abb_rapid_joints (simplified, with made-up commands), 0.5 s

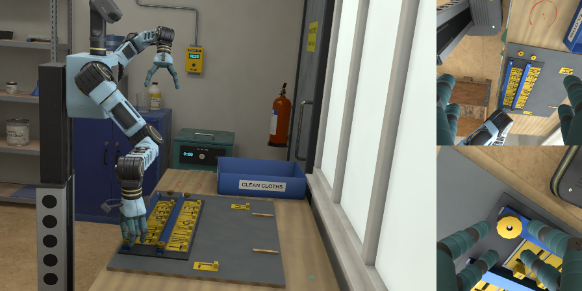R joints 44 -2 95 100 -41 -95 148, 247 -546 55, 6 5 -100, -40 92 2, 37, tips 18 -27 131, 19 26 131, -19 20 130, -19 -20 130. L joints 149 66 -114 133 -44 80 64, 302 140 444, -1 -34 -94, 100 0 -1, 112, tips 19 66 131, 19 -66 131, -19 -66 131, -19 66 131. Torso joints 846. Base. Camera 330 -1801 652, 12 97 -23, 99 -10 7
T_ROB_R: MoveAbsJ [44.3,-2.3,95.3,100.0,-40.7,-95.3,147.5], v10, fine, tool0;
T_ROB_R: g_MoveTo 37.1;
T_ROB_R: Set_thumb [18.4,-26.9,130.8];
T_ROB_R: Set_index [18.6,26.4,131.3];
T_ROB_R: Set_middle [-18.6,20.4,129.7];
T_ROB_R: Set_ring [-18.6,-20.3,129.8];
T_ROB_L: MoveAbsJ [149.1,65.7,-114.2,132.6,-43.8,79.7,63.8], v10, fine, tool0;
T_ROB_L: g_MoveTo 111.7;
T_ROB_L: Set_thumb [18.6,66.1,131.0];
T_ROB_L: Set_index [18.6,-66.1,131.1];
T_ROB_L: Set_middle [-18.6,-66.1,131.1];
T_ROB_L: Set_ring [-18.6,66.1,131.0];
Set_torso [845.8];
Set_base [0.0,0.0,0.0];

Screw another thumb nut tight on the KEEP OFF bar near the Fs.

T_ROB_R: MoveAbsJ [27.6,-2.8,81.6,101.0,-29.5,-105.7,89.7], v150, fine, tool0;
T_ROB_R: g_MoveTo 36.3;
T_ROB_R: Set_thumb [18.4,-26.1,130.8];
T_ROB_R: Set_index [18.6,26.5,131.2];
T_ROB_R: Set_middle [-18.6,25.5,131.3];
T_ROB_R: Set_ring [-18.6,-25.5,131.3];
Set_base [-0.1,-0.1,0.0];
